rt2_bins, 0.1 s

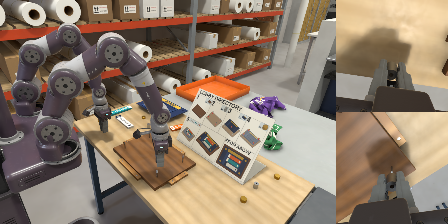R 378 -333 102, 0 0 -100, -48 -88 0, 18. L 342 92 61, 1 0 -100, 0 -100 0, 18. Base. Camera -73 -894 714, 58 67 -47, 76 -65 2

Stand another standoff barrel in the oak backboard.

0 128 128 128 128 128 128 255 131 114 135 128 128 128 255 128 128 128
